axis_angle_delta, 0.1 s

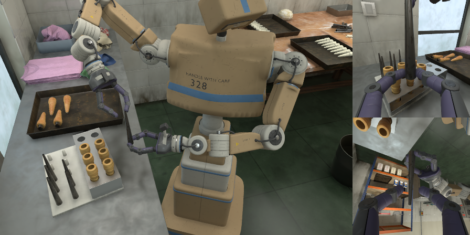R 385 -284 313, 36 60 -72, -86 52 0, 27, tips 0 -22 146, 0 21 146. L 401 -247 194, 11 -99 -7, -99 -11 3, 14, tips 0 14 145, 0 -16 146. Base. Camera 1025 70 863, -75 -19 -63, -24 97 0

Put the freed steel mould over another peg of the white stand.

right position: 0.7 1.1 -1.0; gripper: 2.7; thumb: 0.0 0.0 0.0; index: 0.0 0.1 0.0
left position: 0.0 0.0 0.0; gripper: 0.0; thumb: 0.0 -1.3 -0.6; index: 0.0 2.1 -0.9
base: 0.0 0.0 0.0
